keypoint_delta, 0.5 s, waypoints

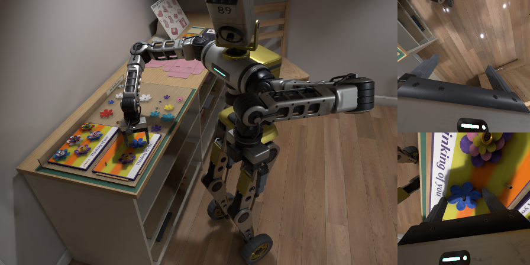R -322 910 1058, 0 100 0, -97 0 -22, 82. L 96 600 554, 0 100 0, 52 0 -86, 110. Base. Camera 949, -3 63 77, 100 4 0

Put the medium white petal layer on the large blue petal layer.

R497470508500501498500500500 B500500500
